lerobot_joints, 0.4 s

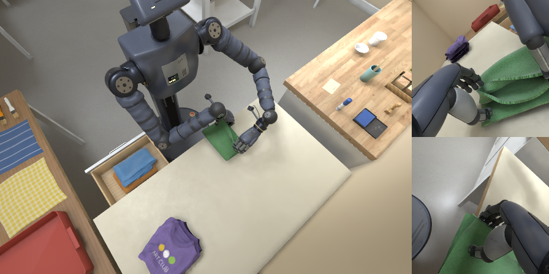R joints 33 1 -62 106 -144 94 173, 336 112 837, -3 -24 -97, 13 96 -24, 47, tips 15 16 124, 21 77 125, 4 77 126, -12 78 122, -27 80 109. L joints 40 40 -53 87 106 -59 -69, 500 95 838, 0 -34 -94, -3 94 -34, 47, tips 15 -16 124, 21 -78 126, 4 -77 126, -13 -78 122, -28 -80 109. Torso joints 700. Base. Camera 659 -293 1839, -29 26 -92, 64 77 2
{"right_j1.pos": 32.7, "right_j2.pos": 1.4, "right_j3.pos": -62.3, "right_j4.pos": 105.6, "right_j5.pos": -143.6, "right_j6.pos": 93.8, "right_j7.pos": 172.7, "right_grip.pos": 48, "right_thumb_x.pos": 15.3, "right_thumb_y.pos": 15.8, "right_thumb_z.pos": 124.1, "right_index_x.pos": 21.1, "right_index_y.pos": 77.4, "right_index_z.pos": 125.4, "right_middle_x.pos": 4.3, "right_middle_y.pos": 77.3, "right_middle_z.pos": 125.5, "right_ring_x.pos": -12.4, "right_ring_y.pos": 78.2, "right_ring_z.pos": 121.8, "right_little_x.pos": -27.4, "right_little_y.pos": 79.7, "right_little_z.pos": 109.5, "left_j1.pos": 40.2, "left_j2.pos": 40.0, "left_j3.pos": -52.7, "left_j4.pos": 87.0, "left_j5.pos": 106.0, "left_j6.pos": -59.2, "left_j7.pos": -69.2, "left_grip.pos": 49, "left_thumb_x.pos": 14.8, "left_thumb_y.pos": -15.8, "left_thumb_z.pos": 124.4, "left_index_x.pos": 20.9, "left_index_y.pos": -77.5, "left_index_z.pos": 125.6, "left_middle_x.pos": 4.0, "left_middle_y.pos": -77.2, "left_middle_z.pos": 125.5, "left_ring_x.pos": -12.7, "left_ring_y.pos": -77.8, "left_ring_z.pos": 121.6, "left_little_x.pos": -27.7, "left_little_y.pos": -80.1, "left_little_z.pos": 109.1, "t1.pos": 699.7, "forward.pos": 0.0, "left.pos": 0.0, "turn_left.pos": 0.0}

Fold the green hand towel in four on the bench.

{"right_j1.pos": 32.9, "right_j2.pos": 0.4, "right_j3.pos": -62.6, "right_j4.pos": 104.5, "right_j5.pos": -144.0, "right_j6.pos": 93.5, "right_j7.pos": 172.8, "right_grip.pos": 49, "right_thumb_x.pos": 15.4, "right_thumb_y.pos": 15.9, "right_thumb_z.pos": 124.1, "right_index_x.pos": 21.1, "right_index_y.pos": 77.9, "right_index_z.pos": 124.9, "right_middle_x.pos": 4.4, "right_middle_y.pos": 77.2, "right_middle_z.pos": 125.7, "right_ring_x.pos": -12.4, "right_ring_y.pos": 78.3, "right_ring_z.pos": 121.8, "right_little_x.pos": -27.1, "right_little_y.pos": 80.3, "right_little_z.pos": 109.0, "left_j1.pos": 40.0, "left_j2.pos": 40.6, "left_j3.pos": -52.2, "left_j4.pos": 86.7, "left_j5.pos": 106.6, "left_j6.pos": -59.7, "left_j7.pos": -70.0, "left_grip.pos": 49, "left_thumb_x.pos": 14.9, "left_thumb_y.pos": -15.7, "left_thumb_z.pos": 124.6, "left_index_x.pos": 20.9, "left_index_y.pos": -77.5, "left_index_z.pos": 125.6, "left_middle_x.pos": 3.9, "left_middle_y.pos": -77.2, "left_middle_z.pos": 125.6, "left_ring_x.pos": -12.6, "left_ring_y.pos": -77.5, "left_ring_z.pos": 121.2, "left_little_x.pos": -27.5, "left_little_y.pos": -79.4, "left_little_z.pos": 109.4, "t1.pos": 699.7, "forward.pos": -0.2, "left.pos": 0.0, "turn_left.pos": 0.0}
